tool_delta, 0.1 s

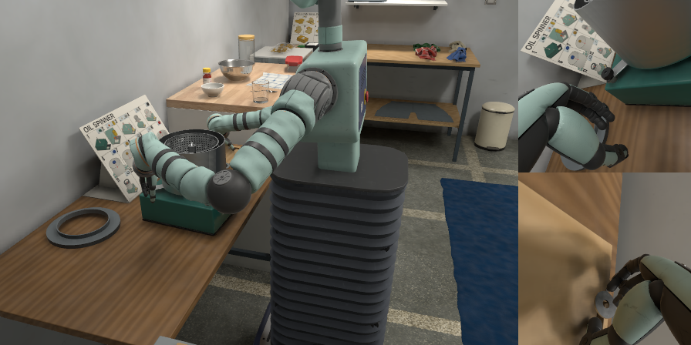R -129 753 1812, 53 83 20, -37 1 93, 24, tips 13 14 91, 13 65 91, 5 37 62. L -310 589 1081, 0 100 1, 47 1 -88, 29, tips 13 -18 104, 20 -60 105, 5 -60 105. Base. Camera 1501, 0 43 90, 100 1 0

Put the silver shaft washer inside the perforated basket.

R501499501501500499499t500500500i500500501m500500500 L500499500500500500499t500500500m500499500 B500500500
